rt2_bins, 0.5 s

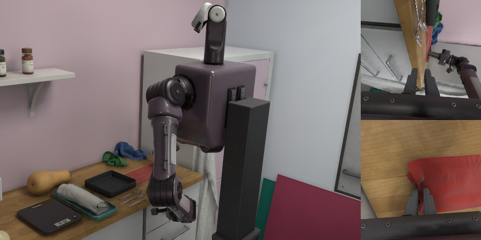R 543 -297 894, 14 7 -99, 0 100 7, 9. L 251 -25 912, 80 -57 -21, 17 -12 98, 14. Base. Camera -739 1156 1708, 60 -75 -27, -77 -64 6

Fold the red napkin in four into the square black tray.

0 128 131 128 127 128 128 244 128 128 128 128 128 128 223 128 128 128
